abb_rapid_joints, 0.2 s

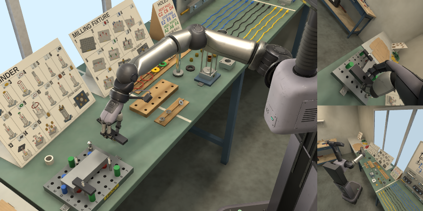R joints 105 28 71 68 -67 -47 -10, 635 -31 982, 1 0 -100, 71 71 0, 18, tips 12 24 104, 20 55 105, 5 55 105, -9 36 47. Torso joints 753. Base. Camera 597 827 1819, -10 -76 -65, -99 13 -1
MoveAbsJ [104.9,27.9,70.6,68.4,-67.2,-46.7,-10.2], vmax, fine, tool0;
g_MoveTo 18.4;
Set_thumb [12.4,23.8,103.9];
Set_index [20.1,54.8,105.1];
Set_middle [4.6,54.8,104.8];
Set_ring [-8.7,36.5,46.9];
Set_torso [753.1];
Set_base [0.0,0.0,0.0];

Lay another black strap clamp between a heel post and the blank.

MoveAbsJ [104.8,28.1,70.7,68.4,-67.1,-46.7,-10.5], vmax, fine, tool0;
g_MoveTo 3.3;
Set_thumb [14.5,46.8,94.9];
Set_index [18.5,42.9,101.1];
Set_middle [4.4,43.8,99.9];
Set_ring [-8.7,36.6,46.9];
Set_base [0.0,17.9,2.2];
